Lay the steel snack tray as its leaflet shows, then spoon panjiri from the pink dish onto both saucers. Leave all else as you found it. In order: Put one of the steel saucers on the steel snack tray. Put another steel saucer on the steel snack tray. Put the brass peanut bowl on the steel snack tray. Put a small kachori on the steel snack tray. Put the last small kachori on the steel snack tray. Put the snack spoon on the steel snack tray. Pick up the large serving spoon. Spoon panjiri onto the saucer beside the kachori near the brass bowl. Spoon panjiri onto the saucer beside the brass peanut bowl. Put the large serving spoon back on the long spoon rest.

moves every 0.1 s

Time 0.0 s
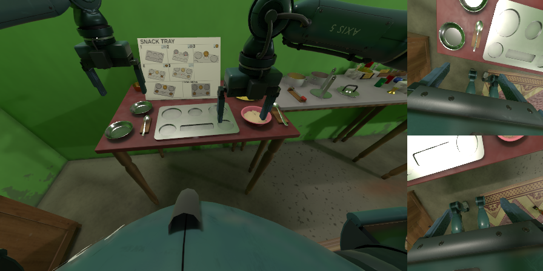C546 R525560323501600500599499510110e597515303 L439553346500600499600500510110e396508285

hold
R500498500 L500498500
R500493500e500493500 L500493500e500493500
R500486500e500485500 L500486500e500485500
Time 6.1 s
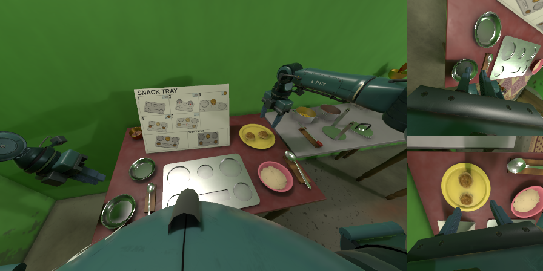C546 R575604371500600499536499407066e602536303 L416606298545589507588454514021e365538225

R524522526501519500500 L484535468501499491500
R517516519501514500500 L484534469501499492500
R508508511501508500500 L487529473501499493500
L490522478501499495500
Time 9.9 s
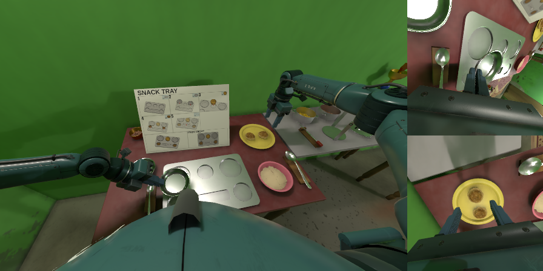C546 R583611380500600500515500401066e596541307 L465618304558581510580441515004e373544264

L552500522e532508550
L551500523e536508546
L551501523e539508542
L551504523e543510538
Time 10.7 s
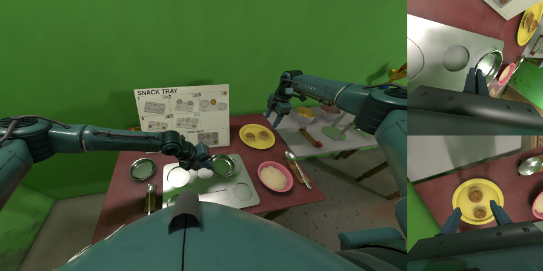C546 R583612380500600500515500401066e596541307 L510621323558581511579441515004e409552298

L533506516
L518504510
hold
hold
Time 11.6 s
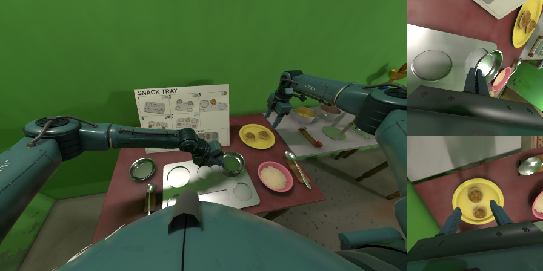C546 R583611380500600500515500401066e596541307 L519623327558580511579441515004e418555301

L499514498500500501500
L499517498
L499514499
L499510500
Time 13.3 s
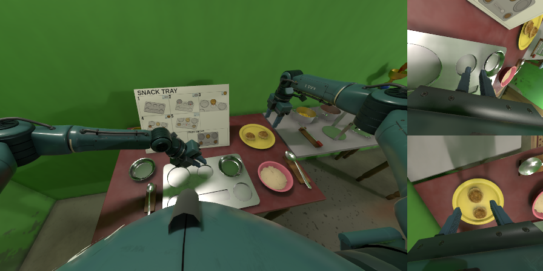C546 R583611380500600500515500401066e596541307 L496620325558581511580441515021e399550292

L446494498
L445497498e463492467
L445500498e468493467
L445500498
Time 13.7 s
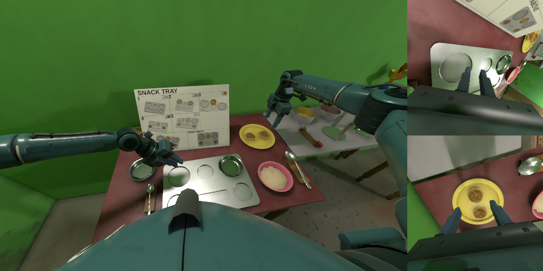C546 R583611380500600500515500401066e596541307 L473619324558581511579441515021e383547278

L446500499
L446500499
L447501499
L446504499499500501500
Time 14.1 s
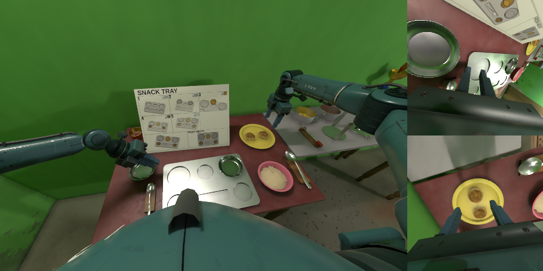C546 R583611380500600500515500401066e596541307 L452618324558581511579441515021e373547263

L446505499e489496476
L446507498
L447508498
L455508498
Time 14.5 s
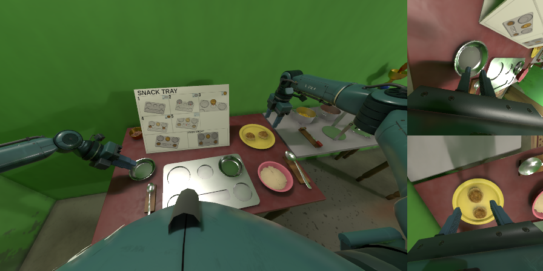C546 R583612380500600500515500401066e596541307 L428621323558581510579441515021e369546253

L464507499
L480504499
hold
L500500501
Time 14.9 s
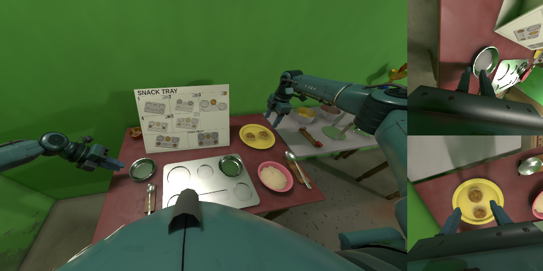C546 R583612380500600500515500401066e596541307 L416623323558581510579441515021e368546251

hold
hold
hold
hold
L506508501
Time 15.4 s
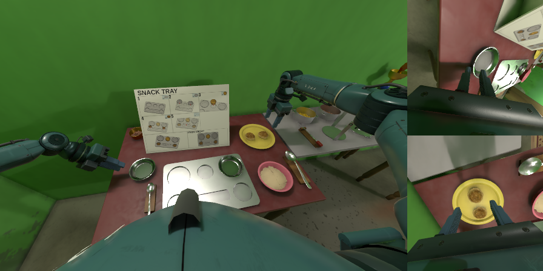C546 R583612380500600500515500401066e596541307 L416623323558581511580441515021e368546251

L511516502
L513520502501500499500
L512518503501499499500
L509513502
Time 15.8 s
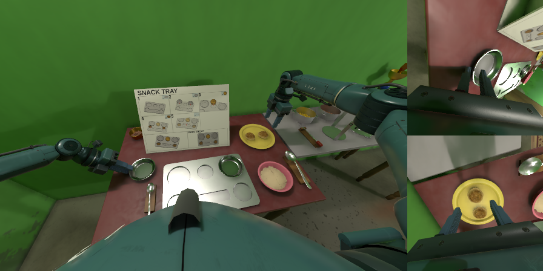C546 R583611380500600500515500401066e596541307 L422631324558580511579440515021e370550254

L505507501
L502503500
hold
hold
L500500500500500500479
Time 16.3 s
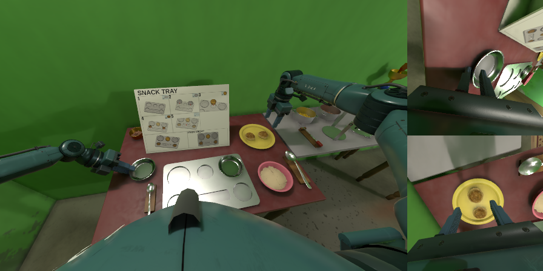C546 R583612380500600500515500401066e596541307 L422633324558580511579441515021e370551255

hold
hold
hold
hold
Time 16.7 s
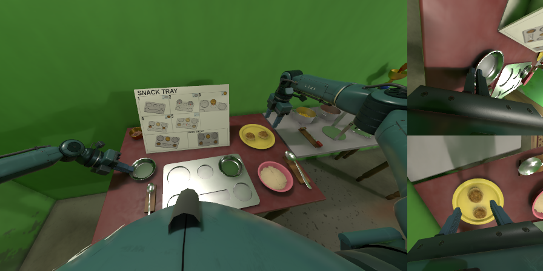C546 R583612380500600500515500401066e596541307 L423632324559580512579440515004e370551255

hold
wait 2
L499489500e498492499
L500478499e496487495
L508472499
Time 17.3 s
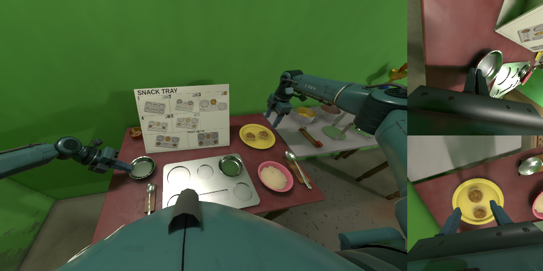C546 R583611380500600500515500401066e596541307 L422628324558580512579441515004e369548254

L516475497
L530482495
L542491493
L548497492
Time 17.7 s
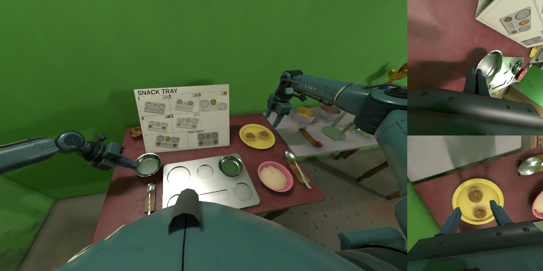C546 R583611380500600500515500401066e596541307 L434620322558581511579441515004e369546255

L548500491e507500518
L547503491e509501521
L546505491e511503523
L539507492e511504521
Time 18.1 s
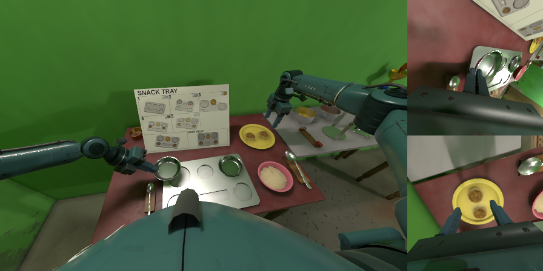C546 R583612380500600500515500401066e596541307 L455621318558581511579441515004e373547263

L530507494
L517504497
hold
hold
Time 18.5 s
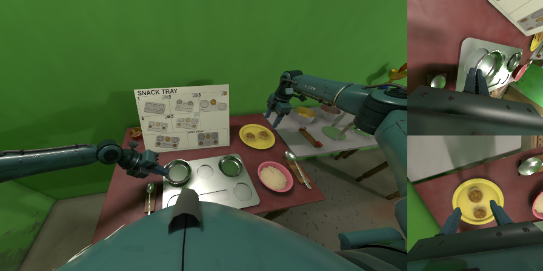C546 R583612380500600500515500401066e596541307 L463623316558581511579441515004e376548268

hold
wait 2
L500500500501500500500
hold
hold
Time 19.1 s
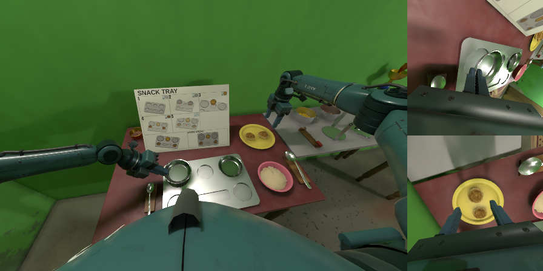C546 R583612380500600500515500401066e596541307 L463623316558580512579441515004e376548268

hold
L499506499
L499512499
L499515499
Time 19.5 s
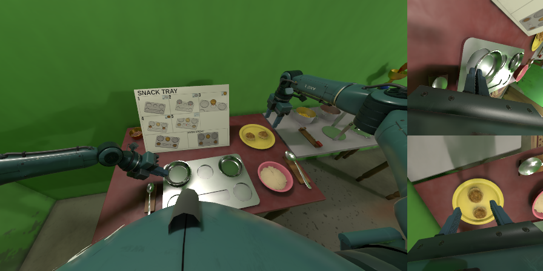C546 R583612380500600500515500401066e596541307 L463626316558580512579441515004e376549268

L499514500
L500509500
L500504500500500500512
hold
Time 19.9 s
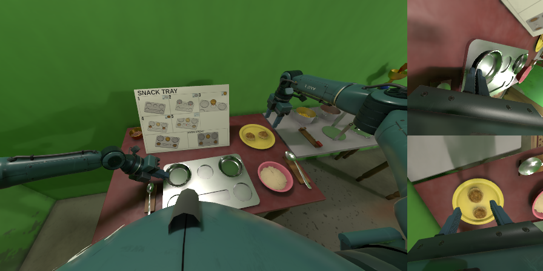C546 R583612380500600500515500401066e596541307 L463630316558580512579441515004e377551269

hold
hold
hold
hold
L493491499
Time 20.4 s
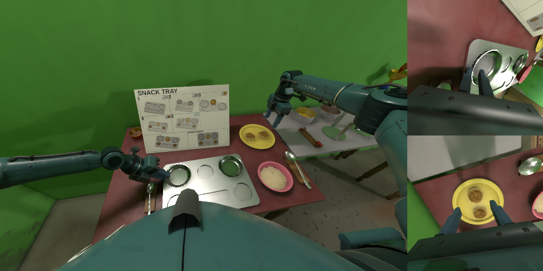C546 R583612380500600500515500401066e596541307 L462630316558580512579441515016e377551269

L486482500500501501540
L480480506503504504540
L476483514506507506540
L473487521508509508540
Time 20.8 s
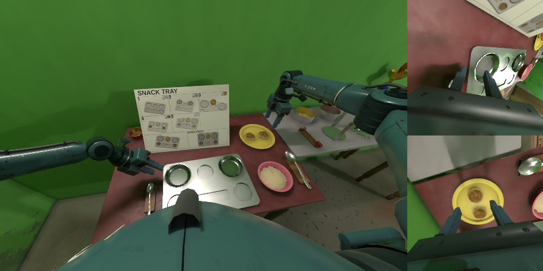C546 R583612380500600500515500401066e596541307 L453622320554583513583445505043e373547264

L472491524509511510540
L469494527510511510540e499491501
L466496528511511509538e499493500
L463498527511510508500e498496497
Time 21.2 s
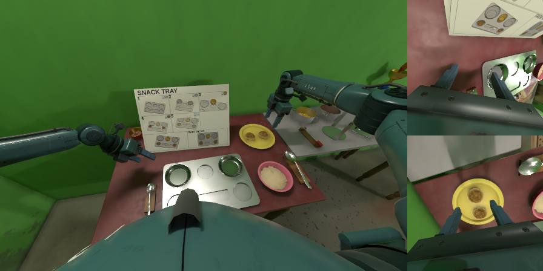C546 R583611380500600500515500401066e596541307 L441619330546587517589456486075e373544264

L460499528512510508500
L459499528512511508500
L460500527512511508500
L463501531512511508500
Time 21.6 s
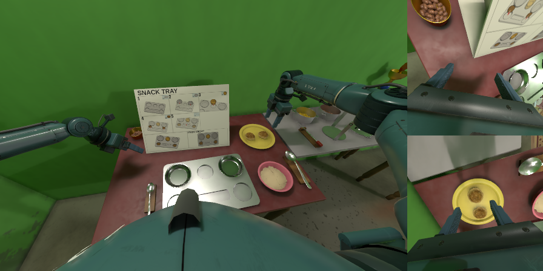C546 R583611380500600500515500401066e596541307 L424619342539588526589471465095e373544263

L467501536512511507500
L474501543513511506500
L480502548513510506500e515508523
L488502551512509505500e522510532
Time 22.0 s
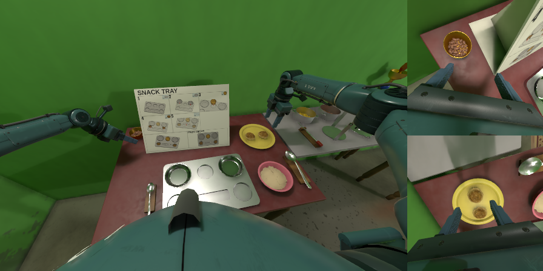C546 R583611380500600500515500401066e596541307 L411620363536585538583489445095e377547270

L494502552511508504500
L498502545509507503500
L499502536507505503500
L500501521504503502500
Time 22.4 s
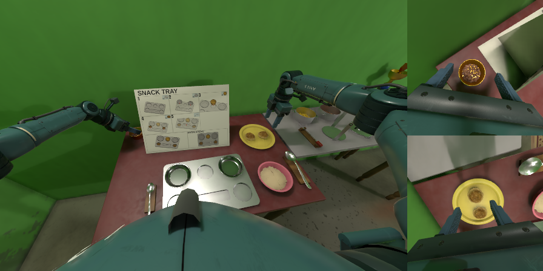C546 R583612380500600500515500401066e596541307 L410621381537582544577499437095e389554283

L500501507
hold
hold
hold
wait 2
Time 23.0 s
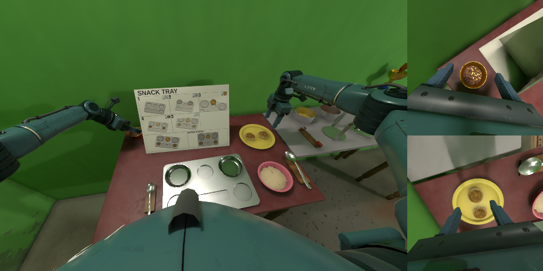C546 R583612380500600500515500401066e596541307 L410621381537582544577500436095e391554285

L501509500
L502519501500499500500
L502522501
L500520500
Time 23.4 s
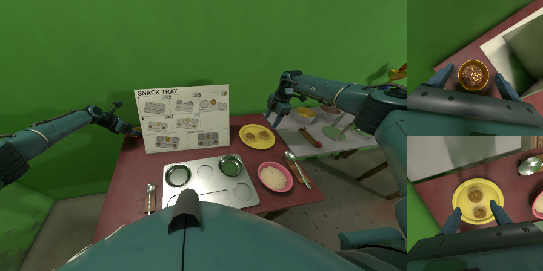C546 R583612380500600500515500401066e596541307 L410627381536582544578500437095e393558286

L500514500
L500508500
L501503500
hold
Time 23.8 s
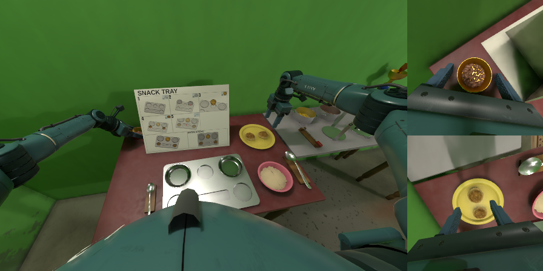C546 R583612380500600500515500401066e596541307 L411631381536582545578500437095e395561286

hold
L500500500500500500460
L500500500500500499460
L500500500500500499460
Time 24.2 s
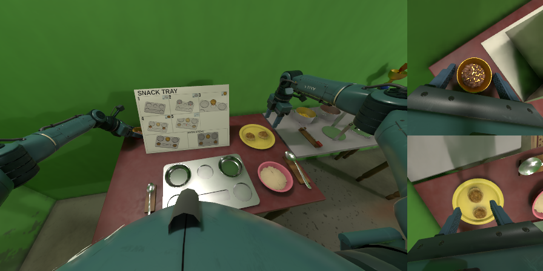C546 R583612380500600500515500401066e596541307 L411631381537582545578499437083e395561286

L500500500500500500460
L500500500500500501460
L500500500500500500490
L499500500500500500490
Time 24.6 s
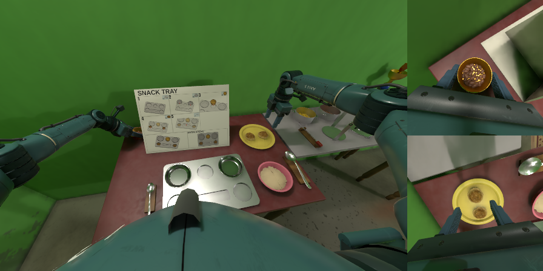C546 R583612380500600500515500401066e596541307 L411631381537582545578499437071e395561286

L500500500500500500490
hold
hold
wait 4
L500488499
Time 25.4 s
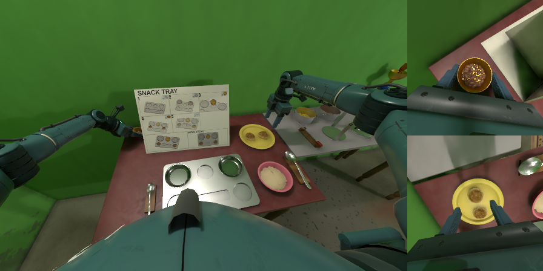C546 R583612380500600500515500401066e596541307 L411631381537582545578499437071e395561286

L500475496e484482494
L500471486500499500500
L501476474500498500500
L502485463500498500500
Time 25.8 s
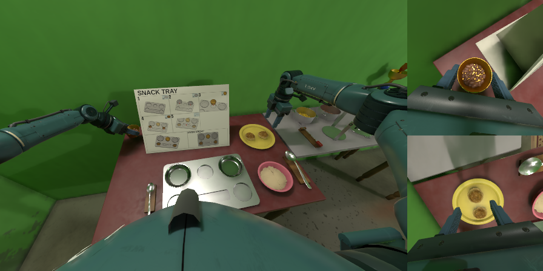C546 R583612380500600500515500401066e596541307 L411620374535582546579500439071e385552279

L504493456500498499500
L505497453500497499500e473486462
L507498455500497500500e478485464
L514498459500497500500e485488473
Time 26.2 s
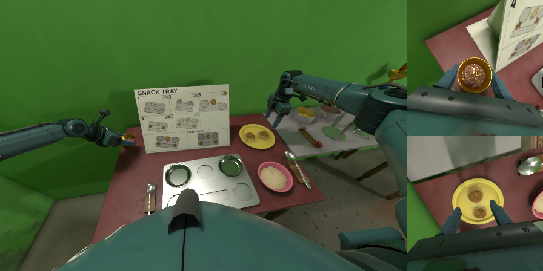C546 R583612380500600500515500401066e596541307 L413618354533582547582500443071e373546263

L522499463500496499500e489493477
L532499471500496499500e495496489
L540500478500497500500
L545499485500497500500
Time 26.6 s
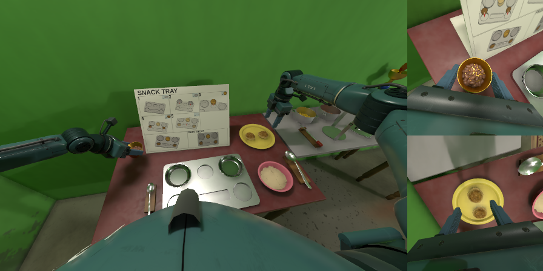C546 R583611380500600500515500401066e596541307 L428618342531582549585500447071e370544258

L545500490499496499500
L545500492500496499500
L546500491500497500500
L545499491500497500500
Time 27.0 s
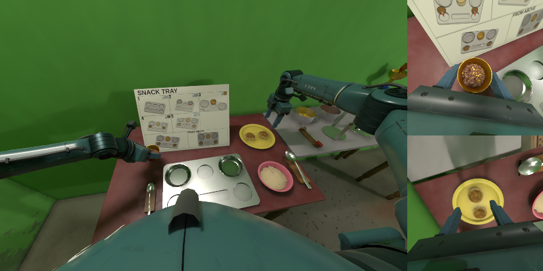C546 R583611380500600500515500401066e596541307 L447618338528582550587500451071e374548265

L545500492500496499500
L546500492500496499500
L546500492500497500500e525513529
L546501491500497500500e529512530
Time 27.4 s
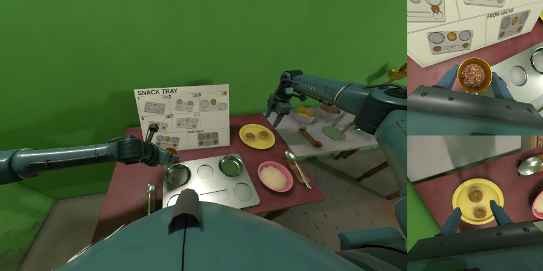C546 R583611380500600500515500401066e596541307 L467618334526582552590499456071e383555277

L547502490500496500500
L546504489500496500500
L544505489500496500500
L544507488500496499500
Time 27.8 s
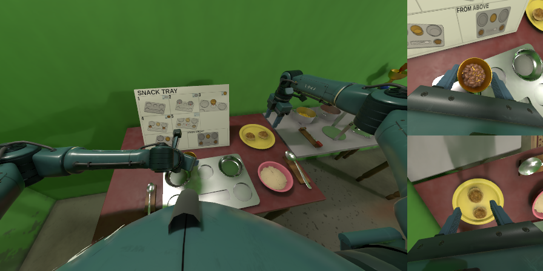C546 R583612380500600500515500401066e596541307 L487620329522582553593499462071e399562288

L542508488500496499500e541516518
L538508489500496500500
L531506490501497500500
L517503494500498500500
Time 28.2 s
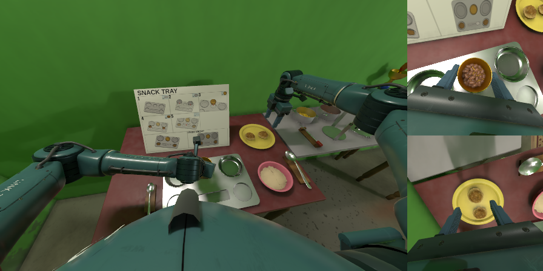C546 R583612380500600500515500401066e596541307 L502623325520582555594499467071e415569294

hold
L500500500
L500500500
hold
